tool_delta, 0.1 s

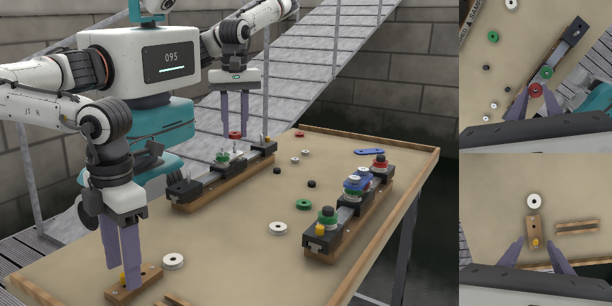R -182 416 569, 0 100 0, 63 0 -77, 63. L 10 323 1037, 0 100 0, -99 0 -16, 36. Base. Camera 463, 0 34 94, 100 1 0

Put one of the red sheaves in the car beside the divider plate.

R500500507500500499475 L495500510500500500464 B500500500
